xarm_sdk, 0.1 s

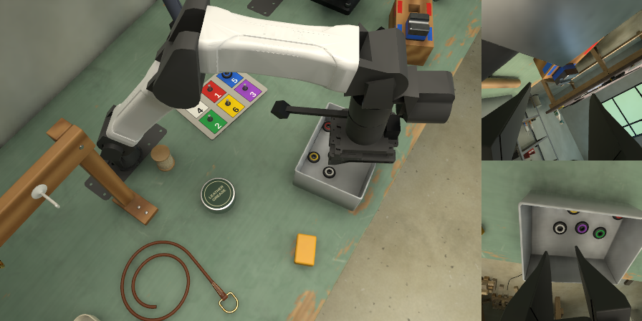R 431 -103 95, 7 8 -99, -46 89 4, 34. L 299 305 144, 76 -7 -65, 54 63 56, 75. Camera 501 -428 701, -30 33 -90, 82 57 -6
right.set_servo_cartesian([430.7, -102.9, 95.0, 177.7, 6.0, -152.7])
right.set_gripper_position(382)
left.set_servo_cartesian([298.7, 305.4, 143.7, 139.0, 30.8, 115.4])
left.set_gripper_position(850)

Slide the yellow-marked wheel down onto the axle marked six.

right.set_servo_cartesian([421.4, -92.8, 91.5, 177.4, 4.7, -160.3])
right.set_gripper_position(386)
left.set_servo_cartesian([298.7, 305.5, 143.8, 138.9, 30.8, 115.4])
